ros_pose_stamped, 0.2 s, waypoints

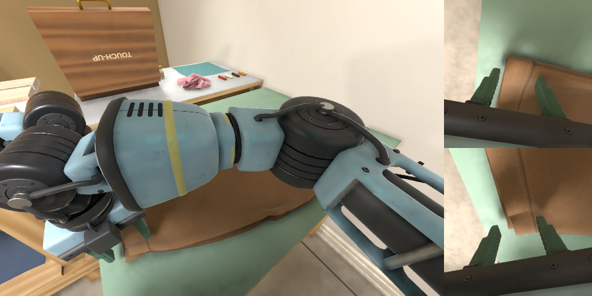R 401 141 46, 3 -7 -100, 45 -89 7, 56. L 530 201 42, 4 -6 -100, 46 -88 7, 54. Base. Head -9 39. Camera 238 -13 385, 77 -12 -63, -15 -99 0
right_pose: {position: {x: 0.4009, y: 0.1412, z: 0.0457}, orientation: {x: 0.972, y: 0.231, z: 0.005, w: 0.036}}
right_gripper: {position: 0.0556}
left_pose: {position: {x: 0.5297, y: 0.2012, z: 0.0416}, orientation: {x: 0.970, y: 0.239, z: 0.011, w: 0.035}}
left_gripper: {position: 0.0541}
base: {forward: 0.0000, left: 0.0000, turn_left: 0.000}
head: {pan: -0.150, tilt: 0.681}

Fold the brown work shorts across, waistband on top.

right_pose: {position: {x: 0.4008, y: 0.1412, z: 0.0441}, orientation: {x: 0.972, y: 0.231, z: 0.005, w: 0.036}}
left_pose: {position: {x: 0.5298, y: 0.2011, z: 0.0403}, orientation: {x: 0.970, y: 0.239, z: 0.011, w: 0.035}}
base: {forward: 0.0001, left: 0.0003, turn_left: 0.000}
head: {pan: -0.149, tilt: 0.682}
